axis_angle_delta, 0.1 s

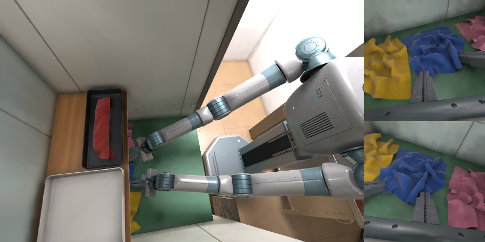R 875 -10 818, 65 17 -74, 26 -97 0, 2. L 854 117 818, 67 -11 -74, -16 -99 0, 2. Base. Camera 723 210 1850, -16 -38 -91, -98 14 12

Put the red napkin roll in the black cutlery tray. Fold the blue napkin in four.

right position: -1.6 -0.2 0.4; rotation: 0.56 0.46 -0.69 0.4; gripper: 0.4
left position: -1.5 0.1 0.3; rotation: -0.23 0.97 0.00 0.1; gripper: 0.0
base: 0.0 0.0 0.0
